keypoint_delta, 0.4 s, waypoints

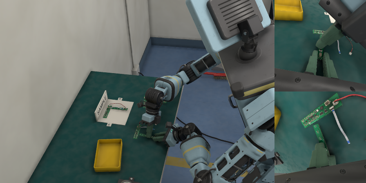R -48 1269 1115, -19 91 -37, 49 41 76, 0. L -11 1274 1101, -79 50 35, 41 0 91, 15. Base. Camera 1289, -6 66 75, 100 8 0

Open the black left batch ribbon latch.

R504498498501499500501499500 L500500500494501486506501512 B500500500
